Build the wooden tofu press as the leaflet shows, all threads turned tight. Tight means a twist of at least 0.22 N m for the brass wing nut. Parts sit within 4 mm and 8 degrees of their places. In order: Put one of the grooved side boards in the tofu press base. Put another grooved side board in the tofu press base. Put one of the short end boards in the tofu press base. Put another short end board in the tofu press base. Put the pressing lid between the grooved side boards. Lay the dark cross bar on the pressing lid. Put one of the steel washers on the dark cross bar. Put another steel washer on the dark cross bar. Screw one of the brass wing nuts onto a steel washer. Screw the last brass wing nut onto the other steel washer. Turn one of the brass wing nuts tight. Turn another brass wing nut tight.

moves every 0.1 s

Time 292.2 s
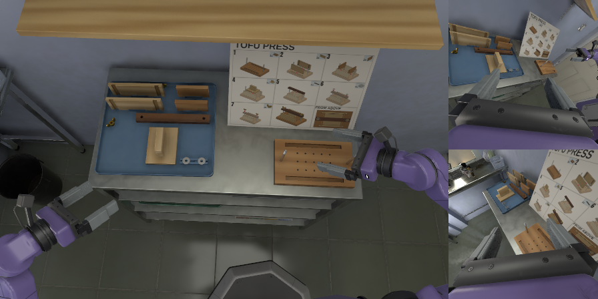C570 R564704320425552541549501587094e666697243 L427696289563540566577463448094e406718183

hold
R502501488500496498500 L499503501499495500500
R504504469499490496500 L498507502497488500500
R507506450498484494500 L497511502495482500500
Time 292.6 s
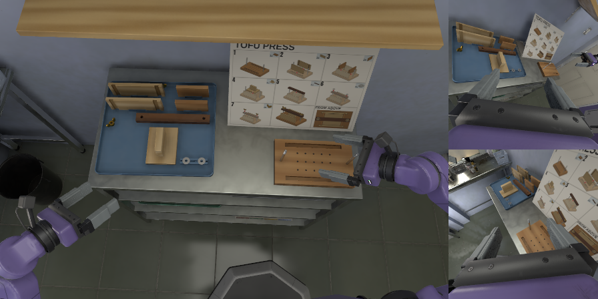C570 R564704316424554537545501590094e666699241 L427697289560542569580462453094e406720182

R509507439498480492500 L497511501495479501500
R510508437498479491500 L496512501495479501500
R509508440498479492500 L496513501495479501500
R507507455498484494500 L495513501494479500500
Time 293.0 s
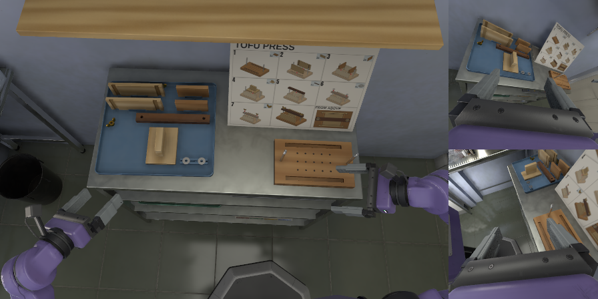C570 R568707292423562515519499598094e668708234 L426702290537547580590461481094e409723178

R504504475 L495512501494478500500
L495512501494478500500
R500500499499499499500 L495512501495479501500
R500500500 L496513501495479501500
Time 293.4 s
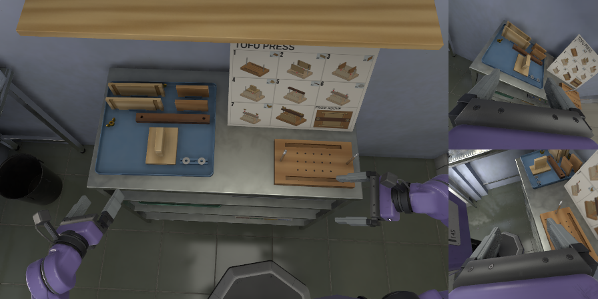C570 R569708288424564511514500599094e668710233 L424706290518553583592461506094e410724175

L496512500495479501500
L496513499494478500500
L496512499494479500500
L495512499494479500500
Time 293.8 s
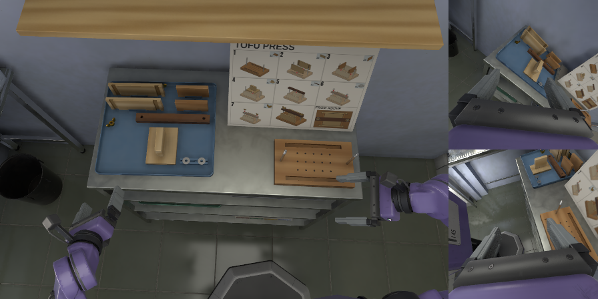C570 R569708288424564511514500599094e668709233 L422710290495558581587462532094e409721175

L495512499495479501500
L495513498495478501500
L496513497494478501500
L496512497494478501500
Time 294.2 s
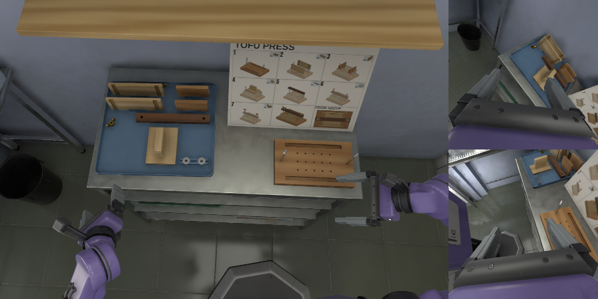C570 R569708288424564511514500599094e668709233 L420715289471564571573467560094e407716179

L497512497494479500500
L498509498496484500500
L499505499498491500500
hold
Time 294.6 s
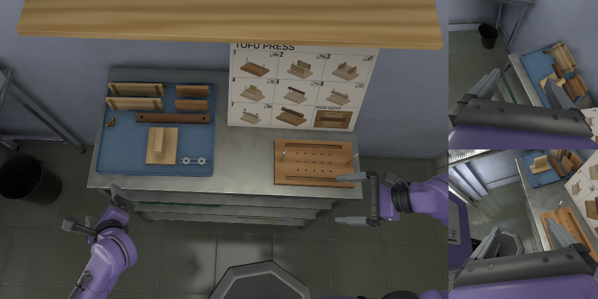C570 R569708288424564511514500599094e668709233 L420718289459567562561470573094e404710185

hold
hold
L500500500
B500500505
B500500516
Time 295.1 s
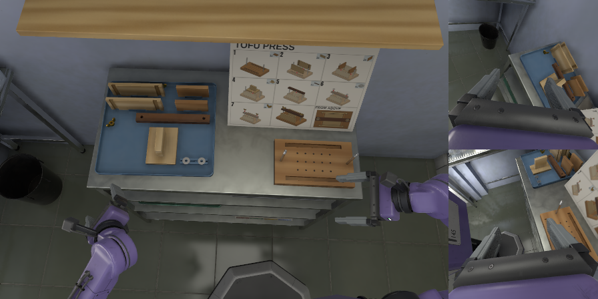C570 R569708288424564510514500599094e668709234 L419718288459567562561470573094e404710185

B500500533
R498500500 L499500499 B500500549
L498500498 B500500561
B500500569
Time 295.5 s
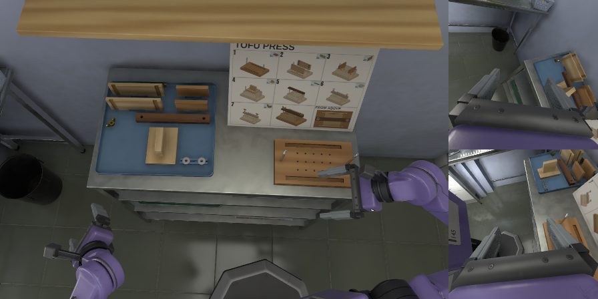C570 R556708291423564501501500600094e662709250 L408718272451567556551470581094e407710168

L499500499500499500500 B500500572
B500500572
B500500566
B500500558
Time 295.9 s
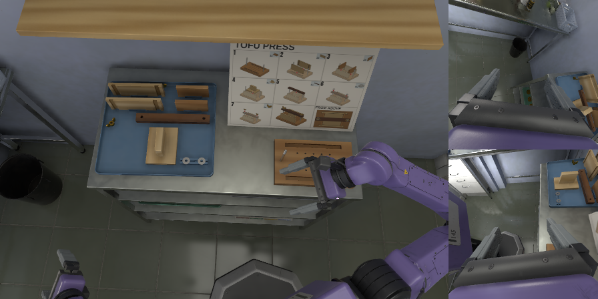C570 R535708292425564485480500598094e648709274 L395718243440567544533470590094e415710141

B500500545
B500500530
L501500501 B501500513
R502500501 L501500502500501500500 B508500502
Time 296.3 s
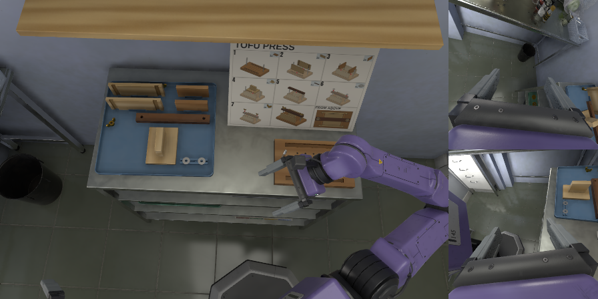C570 R526708291427564478471500596094e639709285 L390718229436567538524470592094e420710129

L501500503 B523500499
B538500499
B548500500
B548500500
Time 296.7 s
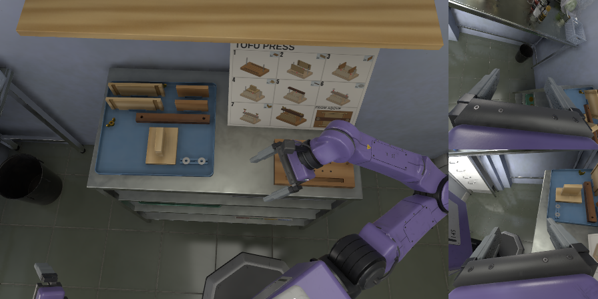C570 R521708300427564478471500596094e632709295 L385718238437567539525470592094e413710141

L500500500 B540500500
B524500500
B508500498
B500500492
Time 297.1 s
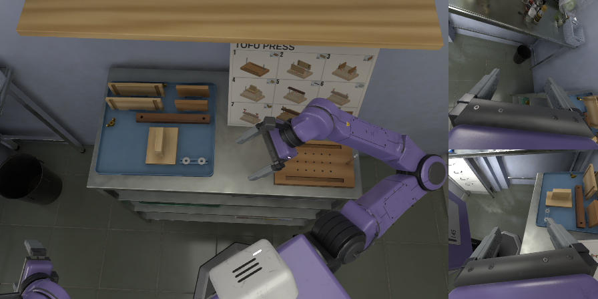C570 R512708314427564477471501596094e626709305 L376719252437567539525470592094e406710151

B498500483
R500500500 B499500473
L499501503 B500500464
R500500501 L500500502 B501500455
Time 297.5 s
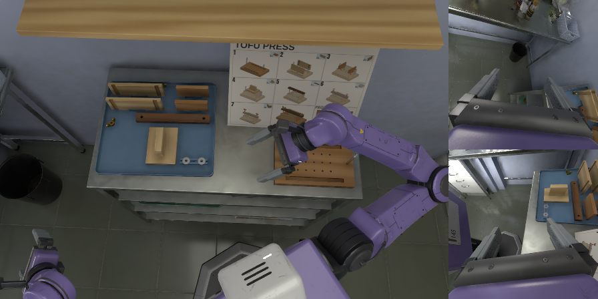C570 R518708313426564482476500597094e632709297 L379718259439567543530470590094e402710159

B500500447
B500500439
R502500500 L501500501 B500500433
R501500500 B500500428
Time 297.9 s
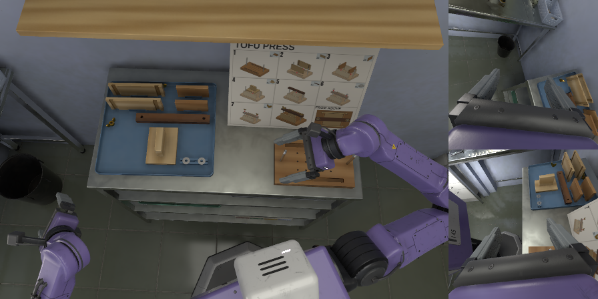C570 R537708312423564496495500600094e645709278 L390718285448567553546470583094e394710181

B500500423
B500500420
B500500417
B500500416
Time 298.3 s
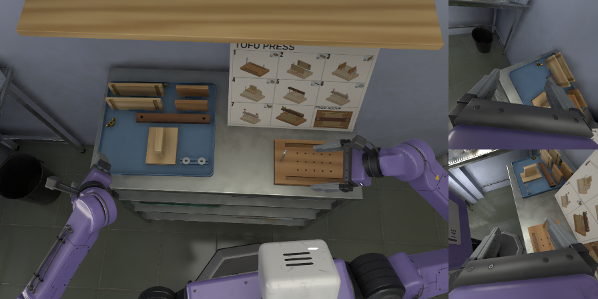C570 R559708307425564514518500598094e656710248 L410718315462567564564470571094e390710212

R501500500 B500500416
B500500417
B500500419
B500500422
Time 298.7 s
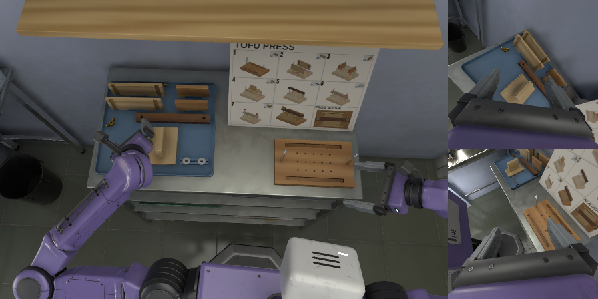C570 R581708296430564532541500591094e660710215 L438718340478567571579470553094e393710245

B500500427
R499500500 B500500433
B500500439
B500500446
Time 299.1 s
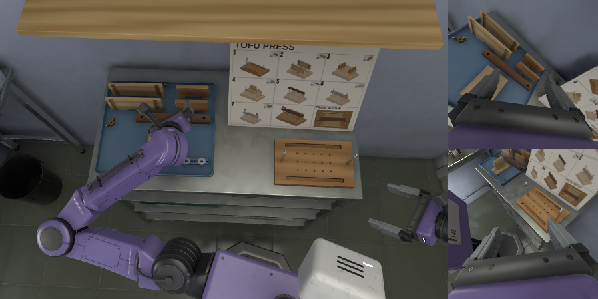C570 R596708283438564545559500581094e658710188 L465718354493567574588470536094e402710271

B500500454
L499500499 B500500463
B500500472
B500500481
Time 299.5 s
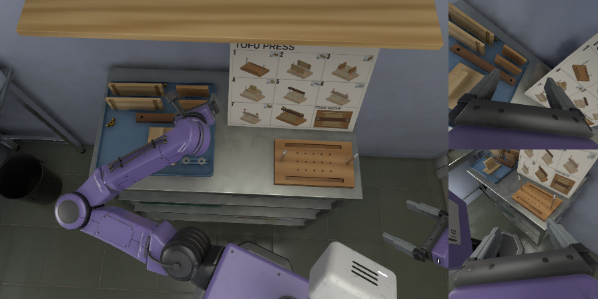C570 R603708274444564552568500574094e654710173 L481718360501567574592470526094e409710284

R499500501 L499499500 B500500490
L498500500
hold
L499500500
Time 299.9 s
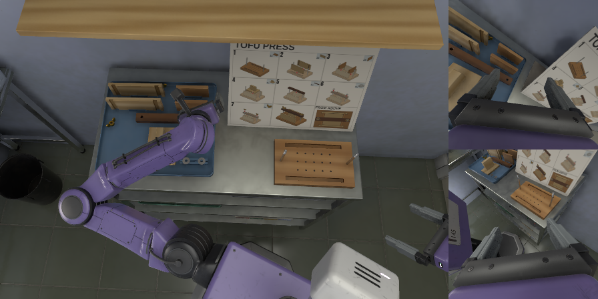C570 R604708273445564553569500572094e653709171 L483718361503567574592470524094e411710286

hold
hold
R510500510 L487504507499493501460
R520501521 L473507514497486502460
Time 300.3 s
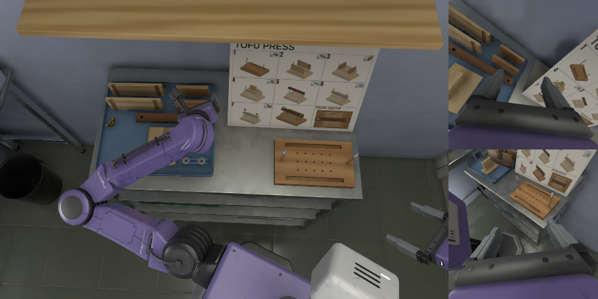C570 R605708274444564553569500572094e653709171 L482718361501567574592470526079e411710286

R531502532 L463511520496480503461
R535502537 L462511521496478504500
R538502538 L461511520496478504500
R537503537 L462509519496478504500
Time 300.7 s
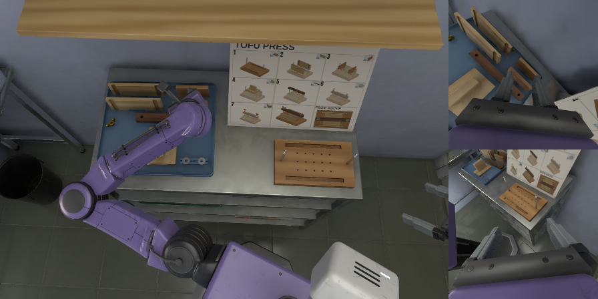C570 R618709288444564552569501573094e656699178 L467723369478571567582476552040e412708288

R536504536 L461510519496478504500
R534505535 L462510519496479504500
R530509531 L462510519496479504500
R524512525 L462509518496479504500
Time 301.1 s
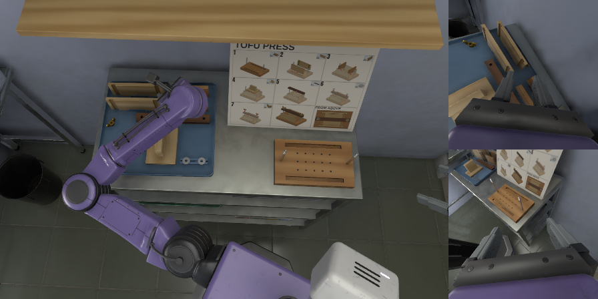C570 R630711300444564552569500573094e657691187 L453726377458572554566483573040e414706293

R515510514 L462509517496478504500
R507504506 L462509517496478504500
L463509517496479504500
L463509517496479504500
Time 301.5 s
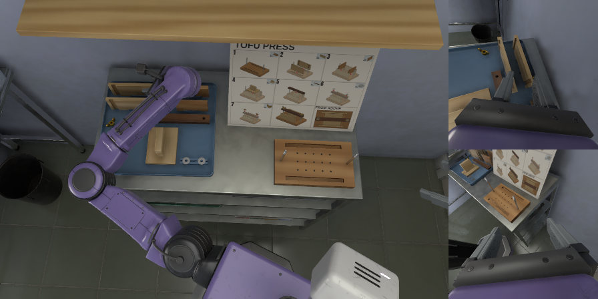C570 R633713302444564553569500572094e658689190 L441729382444573539547489588040e417703298

L464510517496479504500
L464510517496479504500
L465511517497479504500
L465513517497479504500
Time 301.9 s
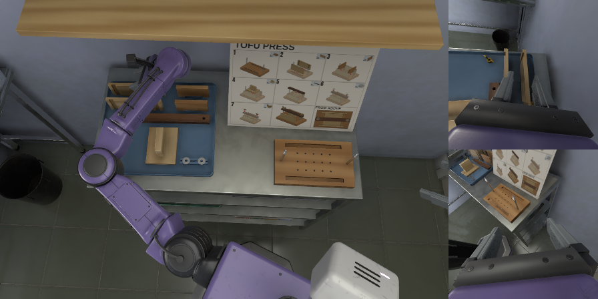C570 R633713302445564553569500572094e658689190 L428733388432571519522496597040e423700306

L470518515497482504500
L476521512497486503500
L486516507499492502500
hold
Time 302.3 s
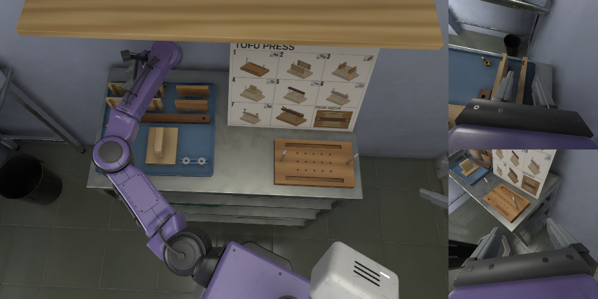C570 R633713303445564553569500572094e658689190 L418740393427569502503500600040e430699313

hold
L500499500500500500500
L500500500
hold
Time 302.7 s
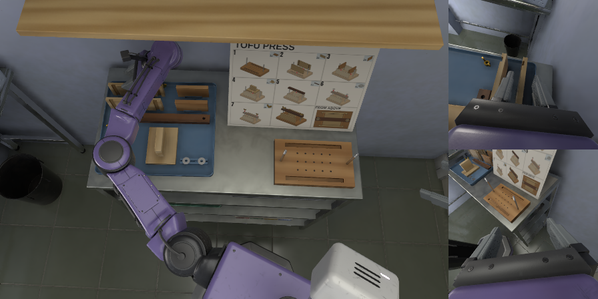C570 R633713302445564553569500572094e658689190 L418740393427569502502500600040e431699313

hold
hold
hold
hold
L501510500
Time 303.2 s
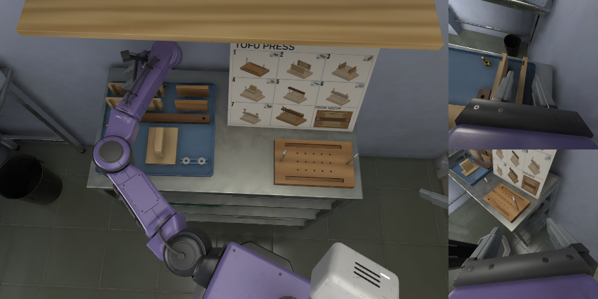C570 R633713302445564553569500572094e658689190 L418740393427568502502500600040e431699313

L501520500
L500527500
L500527500
L500518500
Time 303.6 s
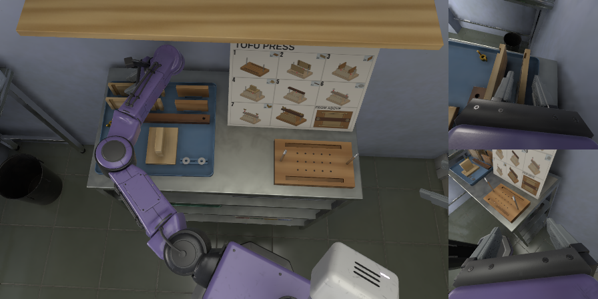C570 R633713302445564553569500572094e658689190 L418750393427568502502500600040e431701313

L501509499500501499500
hold
L500500499
hold
